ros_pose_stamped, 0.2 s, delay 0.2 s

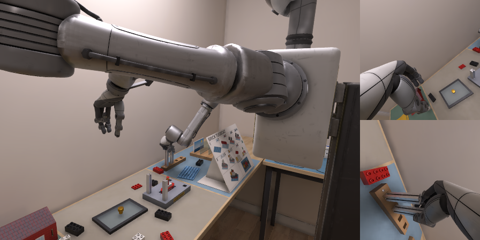R 737 -368 910, -1 -69 -72, 100 -1 0, 13, tips 16 37 135, 26 67 137, 7 65 137, -11 41 63. L 543 241 1198, 0 0 -100, -100 10 0, 47, tips 13 -19 134, 26 -82 136, 7 -83 136, -11 -43 71. Base. Camera -23 701 1387, 54 -82 -21, -83 -55 2
right_pose: {position: {x: 0.7367, y: -0.3680, z: 0.9100}, orientation: {x: 0.660, y: 0.652, z: -0.267, w: 0.262}}
right_gripper: {position: 0.0132}
right_thumb: {thumb_x: 0.0162, thumb_y: 0.0368, thumb_z: 0.1352}
right_index: {index_x: 0.0255, index_y: 0.0670, index_z: 0.1370}
right_middle: {middle_x: 0.0075, middle_y: 0.0654, middle_z: 0.1374}
right_ring: {ring_x: -0.0109, ring_y: 0.0407, ring_z: 0.0630}
left_pose: {position: {x: 0.5429, y: 0.2412, z: 1.1980}, orientation: {x: 0.671, y: -0.741, z: -0.001, w: 0.002}}
left_gripper: {position: 0.0472}
left_thumb: {thumb_x: 0.0134, thumb_y: -0.0194, thumb_z: 0.1344}
left_index: {index_x: 0.0257, index_y: -0.0824, index_z: 0.1357}
left_middle: {middle_x: 0.0069, middle_y: -0.0832, middle_z: 0.1355}
left_ring: {ring_x: -0.0109, ring_y: -0.0432, ring_z: 0.0709}
base: {forward: 0.0000, left: 0.0000, turn_left: 0.000}

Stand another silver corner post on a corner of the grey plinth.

right_pose: {position: {x: 0.7370, y: -0.3678, z: 0.9150}, orientation: {x: 0.660, y: 0.652, z: -0.267, w: 0.262}}
right_gripper: {position: 0.0000}
right_thumb: {thumb_x: 0.0192, thumb_y: 0.0521, thumb_z: 0.1302}
right_index: {index_x: 0.0252, index_y: 0.0636, index_z: 0.1353}
right_middle: {middle_x: 0.0068, middle_y: 0.0564, middle_z: 0.1336}
right_ring: {ring_x: -0.0109, ring_y: 0.0410, ring_z: 0.0638}
left_pose: {position: {x: 0.5430, y: 0.2410, z: 1.1980}, orientation: {x: 0.671, y: -0.741, z: -0.002, w: 0.002}}
left_thumb: {thumb_x: 0.0133, thumb_y: -0.0195, thumb_z: 0.1344}
left_middle: {middle_x: 0.0069, middle_y: -0.0838, middle_z: 0.1356}
left_ring: {ring_x: -0.0108, ring_y: -0.0432, ring_z: 0.0710}
base: {forward: 0.0001, left: 0.0000, turn_left: 0.000}
